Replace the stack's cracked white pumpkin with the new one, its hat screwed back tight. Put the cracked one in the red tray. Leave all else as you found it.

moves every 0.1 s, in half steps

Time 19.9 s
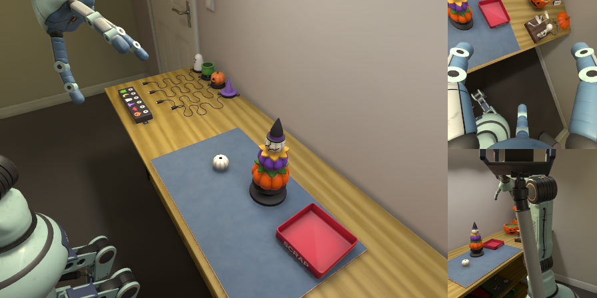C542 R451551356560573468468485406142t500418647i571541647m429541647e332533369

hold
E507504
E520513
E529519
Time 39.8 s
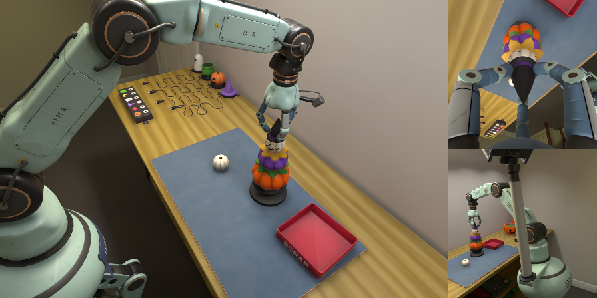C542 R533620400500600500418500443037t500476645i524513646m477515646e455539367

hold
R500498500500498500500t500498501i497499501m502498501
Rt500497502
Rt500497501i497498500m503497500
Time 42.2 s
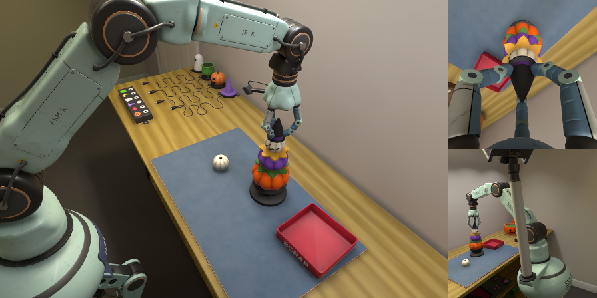C542 R533619400500600500566500575031t500476646i520511646m480511646e455538367

R502500500500390500500
R502500500500388500500
R502500500500390500500
R502500500500390500500
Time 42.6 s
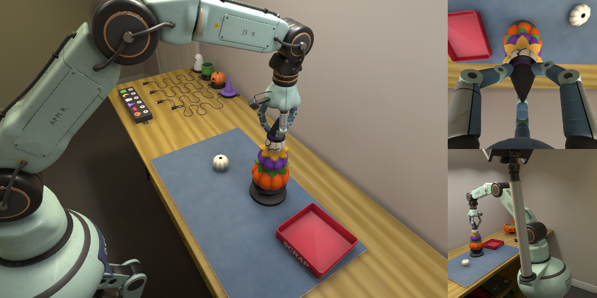C542 R533619400499600500488500599031t500476646i521511646m480511646e455539367

R500500500500390498500
R500500502500390498500
R500500502498390500500
R502498500498390500500
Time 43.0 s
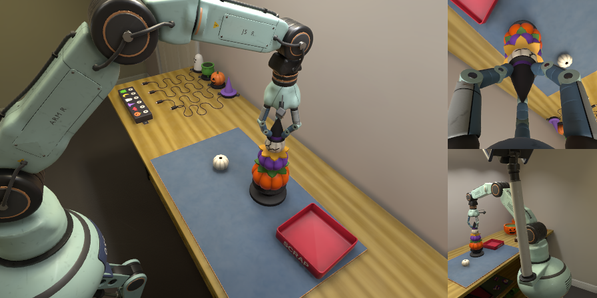C542 R533619400500600500418500558031t500477646i521511646m480512646e455538367

R502498500500390500500
R500496500500390500500
R500496500500398500500
R500496500500436500500i480490490m518492491
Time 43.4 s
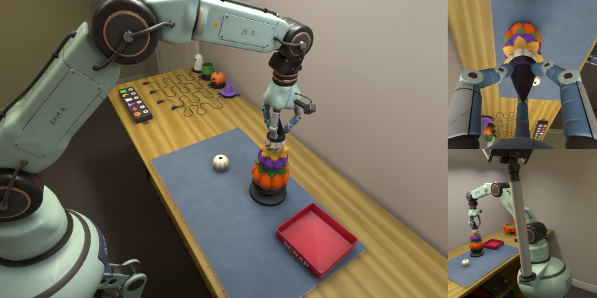C542 R533619400500600500401500485031t500477646i520511647m480512646e455538367

R500496500500478500500
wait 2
R500498500t500506497i490495495m510496496
R500500500t500499500i499500500m501500500
R500500500500502500500t500498500i502501500m498501500
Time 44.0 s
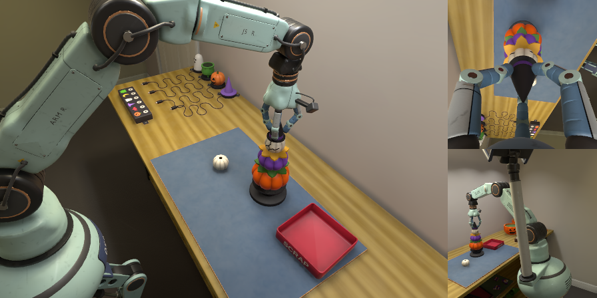C542 R533619400500600500402500481032t500476646i521512647m479512646e455538367

R500500500500510500500t500496500i503502500m497502500
R500502500500548500500m497502500
R500502500500588500500i502501500m498501500
R500500500500604500500i502501500m498501500
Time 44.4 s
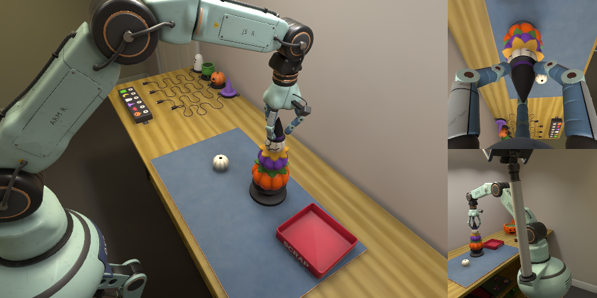C542 R533619400500600500401500517040t500472646i524514647m476514647e455538367

R500500500500608500500
R500500500500610500500t500499501
R500500500502610500500
R500500500502612500500t500499501
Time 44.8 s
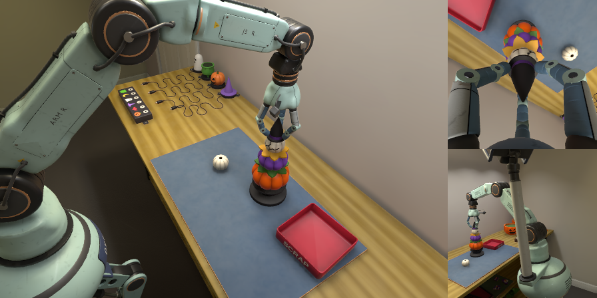C542 R533619400500600500445500584042t500471646i525514647m475515647e455538367

R500500500500610500500t500499500
R500500500500610500500
R500500500500608500500
R500500500500610500500
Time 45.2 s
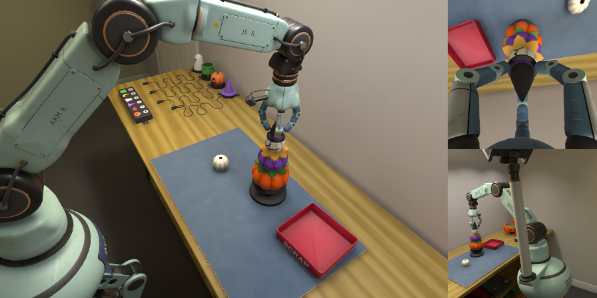C542 R533619400500600500526500597043t500470646i525514647m475515647e455538367

R500500500500610500500
R500500500500612500500
R500500500500610500500
R500500500502608498500
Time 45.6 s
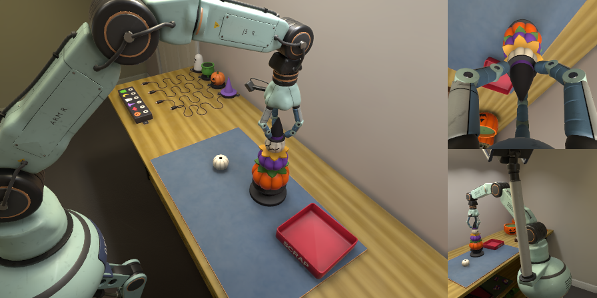C542 R533619400500600500589500545043t500470646i525514647m475515647e455539367

R500500500502610498500
R500500500500610500500
R500500500500610500500
R500500500500608500500
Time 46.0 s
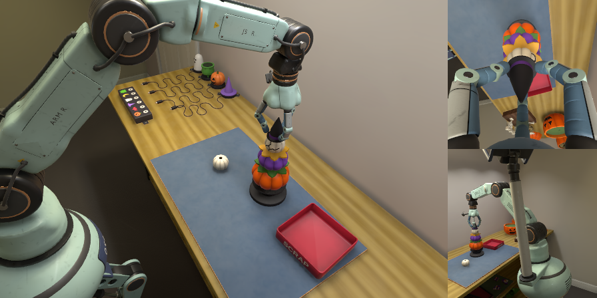C542 R533619400500600500593500464043t500470646i525514647m475515647e455539367

R500500500502608500500
R500500500502610500500
R500500500500610500500
R500500500500608500500
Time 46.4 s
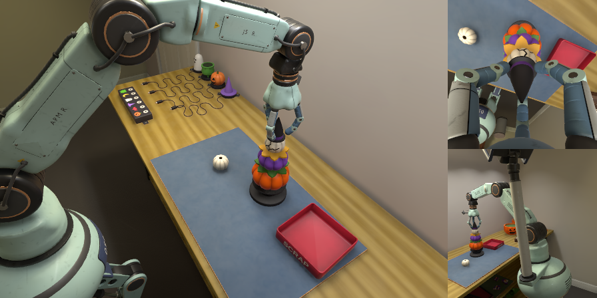C542 R533619400500600500536500407043t500470646i525514647m475515647e455539367

R500500500500610498500
R500500500500610498500
R498500500500608500500
R500500500500608500500
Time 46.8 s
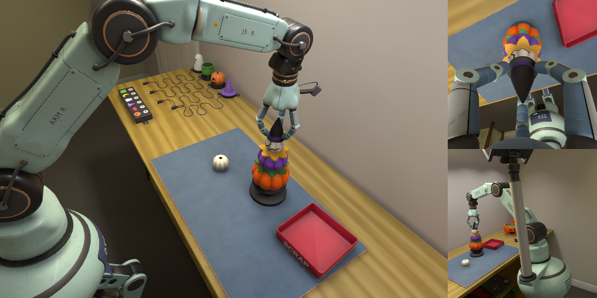C542 R533619400500600500455500411043t500470646i525514647m475515647e455538367

R500500500500602500500
R500500500500562500500
R500500500500520500500
hold
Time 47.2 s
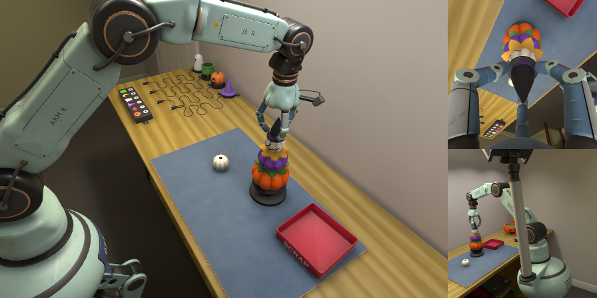C542 R533619400500600500418500442043t500470646i525514647m475515647e455539367

R500500500500500500500
hold
Rt500505500i495497500m504497500
hold
Rt500505500i495497500m504497500
R500500500500498500500t500505500i499500500m505497500
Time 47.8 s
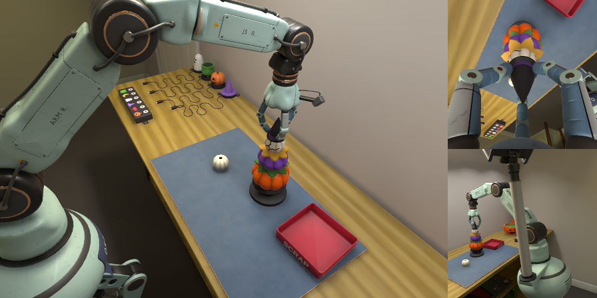C542 R533619400500600500418500442035t500475646i522513647m478513647e455539367

Rt500505500m500500499
Rt500502499i494497498m505498498
R500500500500490500500t500507497i486492494m512493495
R500500500500452500500t500512495i481489491m518490492
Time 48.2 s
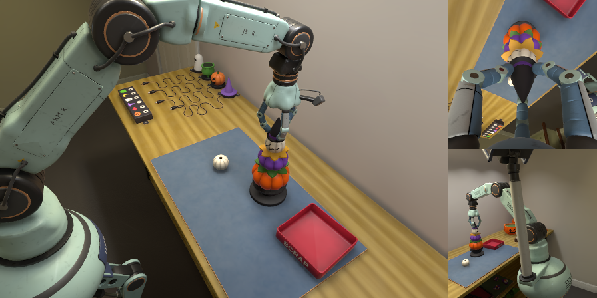C542 R533619400500600500421500439032t500477646i521512647m478512647e455539367

R500500500500412500500t500512494i481489490m518490491
R500500502500394500500t500513494i481489490m519490491
R500498502500390500500t500514494i480489490m520490490
R500498500500390500500
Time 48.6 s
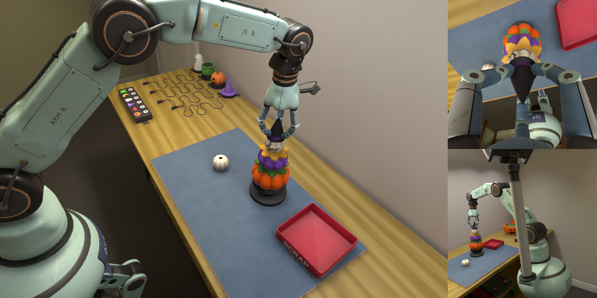C542 R533619400500600500481500402031t500478646i520512647m479511646e455538367

R500498500500388500500
R500498500498390500500i481489490
R500498500498390500500
R500498500500390500500
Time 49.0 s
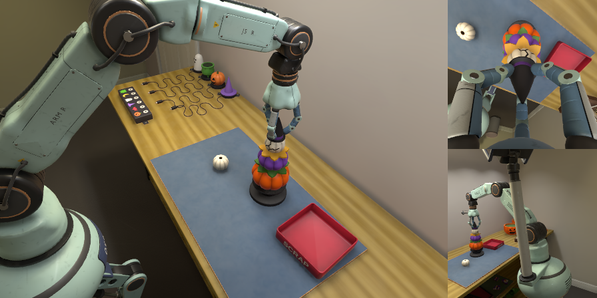C542 R533619401500600499561499420031t500478646i520512647m478511646e455538367

R500498498500390500500
R500498498500390500500
R502498498500390500500
R502498498498390500500
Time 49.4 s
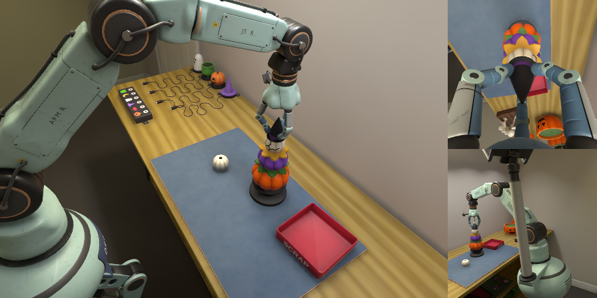C542 R533619401500600500600500492031t500477646i520511647m479511646e455538366

R502498498498390500500
R502500500500392500500
R502498500500392500500
R502498500498390500500
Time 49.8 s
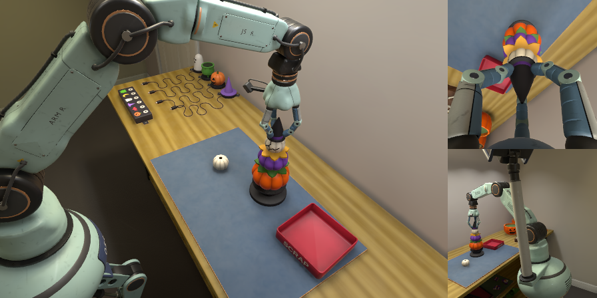C542 R533619400500600500573500569031t500477646i520511647m479511646e455538366

R502500500498390500500
R502498500500390500500
R502498500500390500500
R504498500500390500500
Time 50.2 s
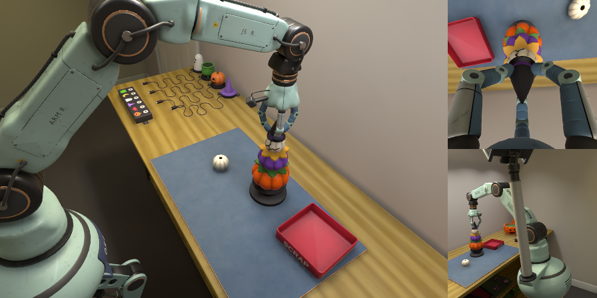C542 R533619400500600500498500600031t500477646i520511647m479511646e455538366

R502498500500390500500
R502500502500392500500
R502498502500390500500
R502498502500390500500
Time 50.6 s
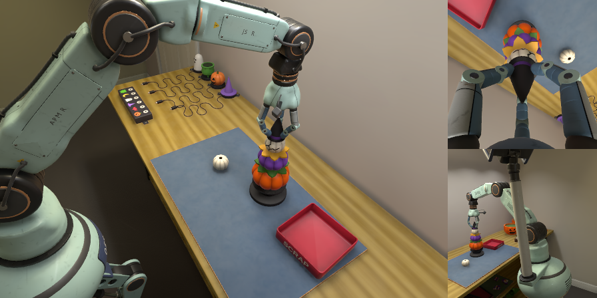C542 R533619400499600500425499566031t500477646i520511647m479511646e455539367

R502498502500388498500t500514493m520491490
R502496502500390498500
R502496502500398500500
R500496502500436500500
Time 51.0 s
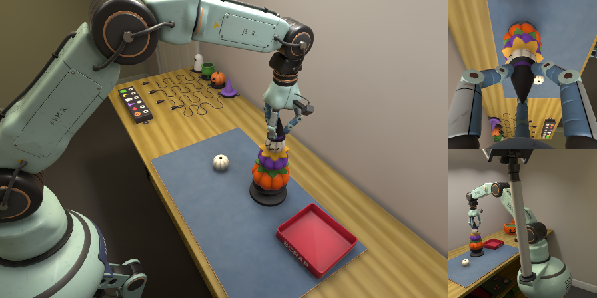C542 R533619400500600500400500490030t500478646i521511647m479512646e455539367

R500496502
hold
R500496502500500500500
hold
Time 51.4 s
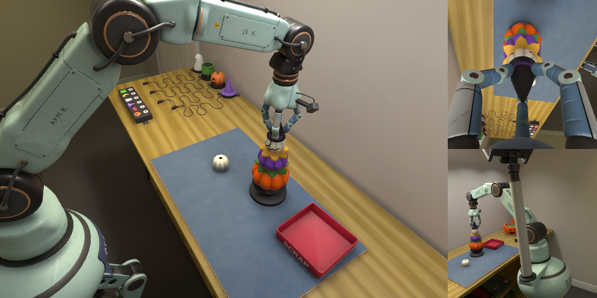C542 R533619400499600500402499480031t500478646i521511647m479512646e455539367

Rt500510496i485492493m515492493
Rt500504499i495497498m505497498
R500498502t500499500i501500500m499501500
R500500502500502500500t500497500i502501500m497502500
R498500500500510500500t500495500i503502500m496502500
R500500500500548500500
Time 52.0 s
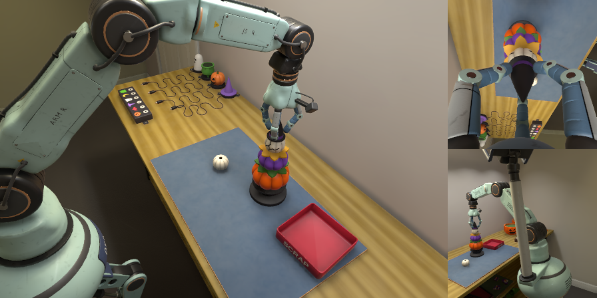C542 R533619400500600500401500489039t500473646i524513647m476514647e455538367

R500500500500588500500t500498500
R500502500500606500500t500499500i502501500
R500500500500610498500t500499500
R500500500500608500500i501501499
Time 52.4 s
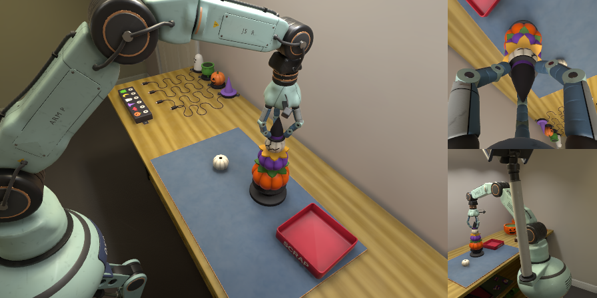C542 R533619400500600500422500563043t500472646i526514647m475515647e455538367

R498500500500610500500t500499500
R500502500500612500500t500499500
R500500500502610500500
R500500500502608500500
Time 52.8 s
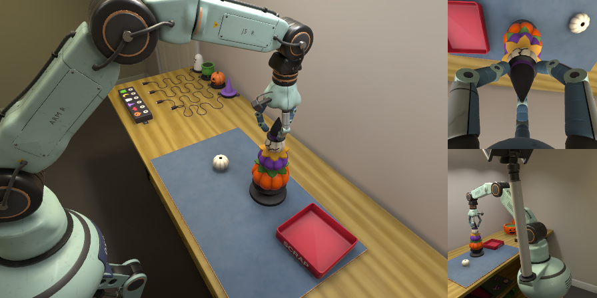C542 R533619400500600500495500600043t500471646i526515646m474515647e455538366

R500500500500608500500
R500500500500608500500
R500500500500608500500
R500500500500610500500
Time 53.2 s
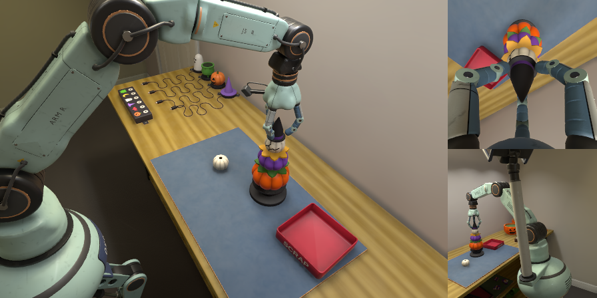C542 R533619400500600500571500571044t500471646i526515646m474515647e455538367

R500500500500610500500
R500500500500608500500
R500500500500608498500
R500500500502610498500
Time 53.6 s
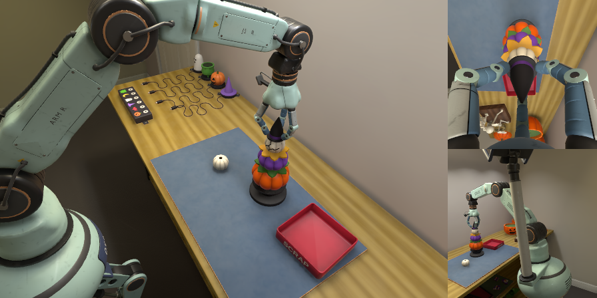C542 R533619400500600500600500495044t500471646i526515646m474515647e455538367

R500500500502610500500
R500500500500610500500
R500500500500610500500
R500498500500610500500
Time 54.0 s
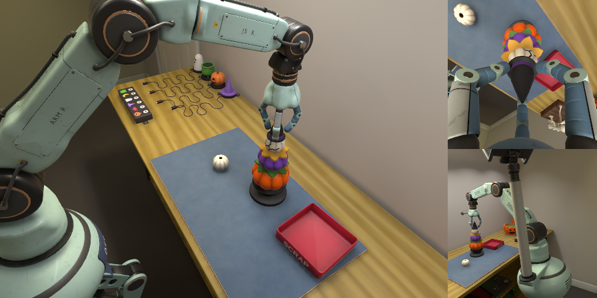C542 R533619400500600500563500422044t500471646i526515646m474515647e455538367

R500500500500610500500
R500500500500608498500
R500500500500610498500
R500500500502610500500
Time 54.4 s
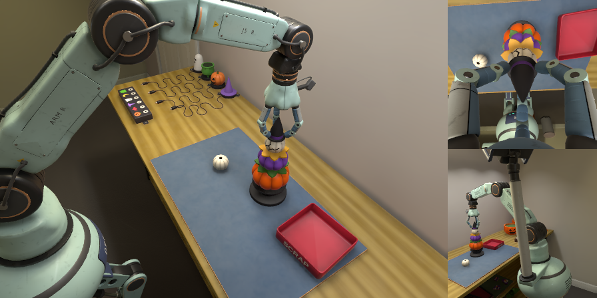C542 R533619400500600500485500401044t500471646i526515646m474515647e455538367

R500500500502612500500
R500500500500610500500
R500500500500602500500
R500500500500562500500
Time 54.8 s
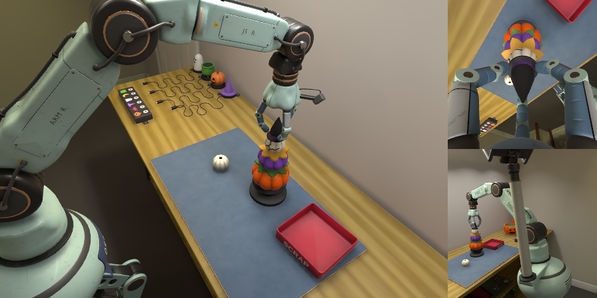C542 R533619400500600500421500439044t500471646i526515646m474515647e455538367

R500500500500524500500
hold
hold
Rt500504500i496498500m505497500
R500500500500498500500
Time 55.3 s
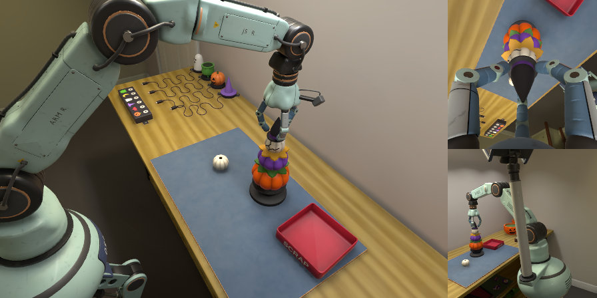C542 R533619400500600500418500443042t500471646i526515646m475514647e455538367

Rt500504500m505497500
R500500500500498500500t500504500i496498500m502499500
Rt500504500m500500499
R500500500500490500500t500499500i499499500
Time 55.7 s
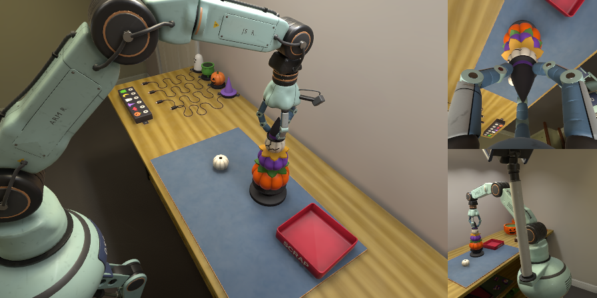C542 R533619400500600500419500442034t500476647i522513647m478513647e455538367

R500500500500452500500t500505498i494496497m509495496
R500500500498412500500t500510496i488493495m516492494
R500500500498396500500t500512496i487492494m517491493
R502498500500392500500t500512495i485491493m518491492
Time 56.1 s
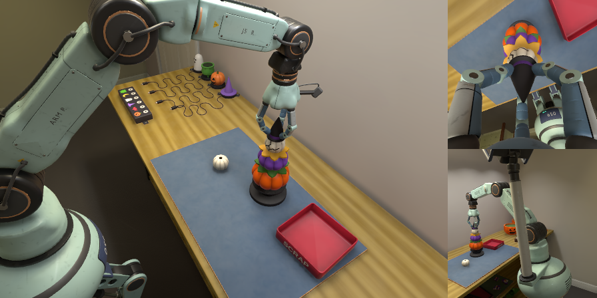C542 R533619401500600499462499407031t500477646i521512646m479511646e455538367

R502498498500390500500t500513494i483490491m519490491
R502500498500388500500t500513494i482489491m520490490
R502500500500390500500i483489491
R502498500500392500500
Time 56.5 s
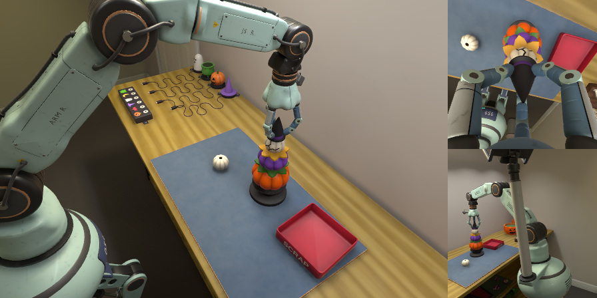C542 R533619400500600500544500410030t500478646i520512646m479511646e455538367

R502498500500392500500
R502498500500390500500
R502498500500388500500
R502498500500390500500
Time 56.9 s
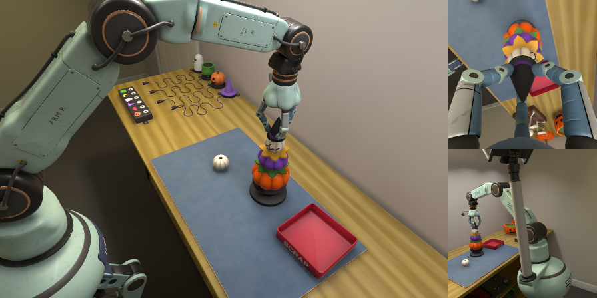C542 R533619400500600500596500471030t500477646i520512646m479511646e455538366

R502498500500390500500
R502498502500390500500
R502498502500390500500
R500498502500392500500
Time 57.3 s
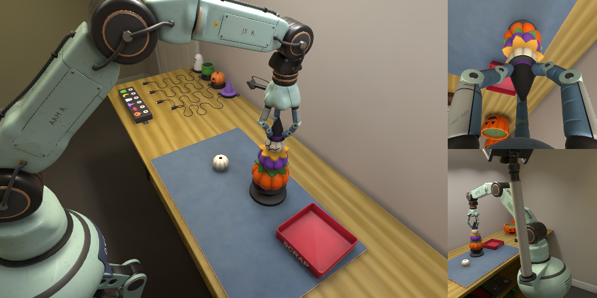C542 R533619400500600500586500552030t500477646i520511646m480511646e455538366

R500498502500390500500t500514494m520492491
R500500502500390500500
R500500502500390500500
R500498502498390500500
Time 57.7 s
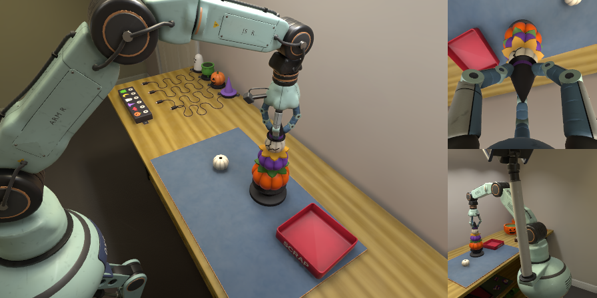C542 R533619400500600500519500598030t500477646i521511646m480511646e455538366

R500498502498390500500
R500500500500392500500
R500498500500392500500
R498498500500390500500
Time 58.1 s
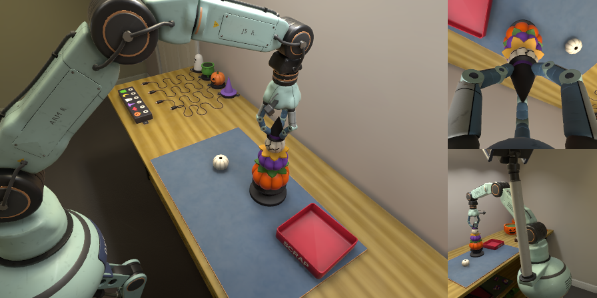C542 R533619400500600500440500580030t500477646i521511646m480511646e455538367

R498498500500390500500
R500498500500390500500
R500496500498390500500
R500496500498400500500
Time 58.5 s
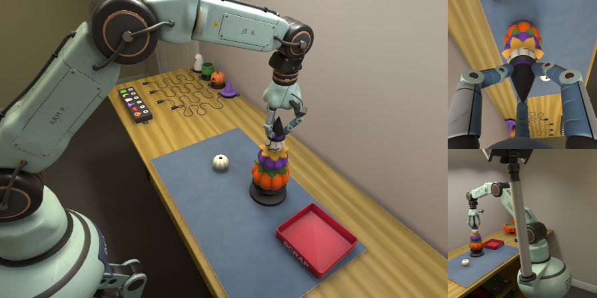C542 R533619401500600500400500509030t500477646i521512646m480511646e455538367

R500496498500436500500
R500496498
hold
hold
R500498500t500507497i490495496m510495496
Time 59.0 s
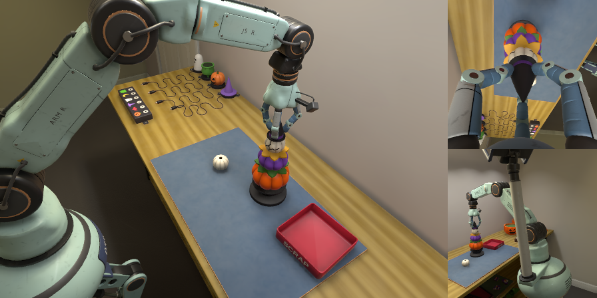C542 R533619401500600500402500481031t500477646i521512646m480512646e455538366

R500500500t500499500i499500500m501500500
Rt500498500i502501500m498501500
R500500498500510500500t500496500i503502500m497502500
R500500500500548500500t500496500i503502500m497502500
R500500500500588500500i502501500
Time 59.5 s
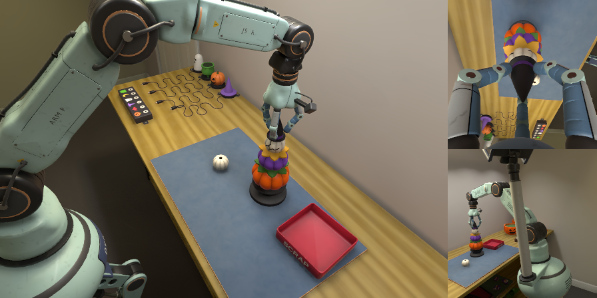C542 R533619400500600500400500497039t500473646i524514646m477513647e455538366

R500500500500606500500m498501500
R500502500500610500500t500499500
R500502500500608500500t500499500i501501500
R500500500500610500500
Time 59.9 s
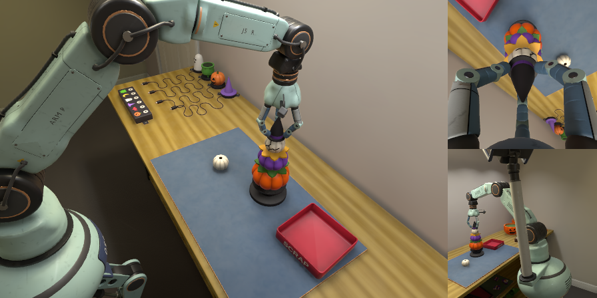C542 R533619400500600500430500571042t500471646i525514646m475514647e455538367

R500500500500608500500
R500500500500610500500
R500500500502610500500
R500500500502610500500
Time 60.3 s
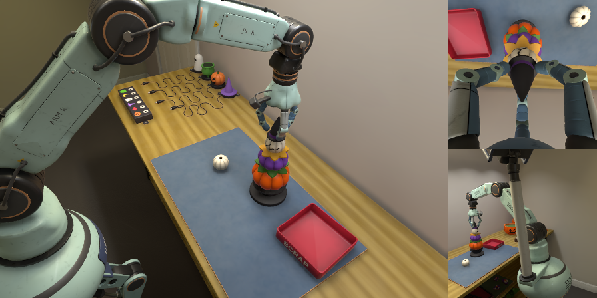C542 R533619400500600500506500600043t500471646i526515647m475514647e455538367

R500500500500608500500
R500500500500610500500
R500500500500610500500
R500500500500610500500
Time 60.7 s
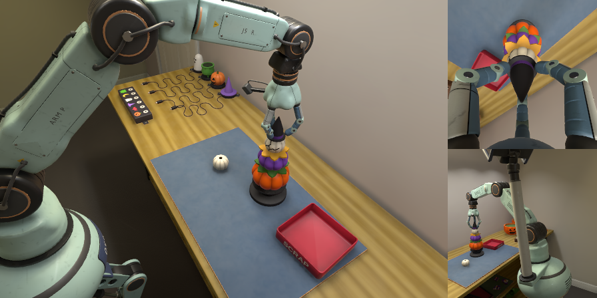C542 R533619400500600500578500563043t500471646i526515647m475514647e455538367

R500500500500610500500
R500500500500608498500
R500500500500610498500
R500498500502610500500
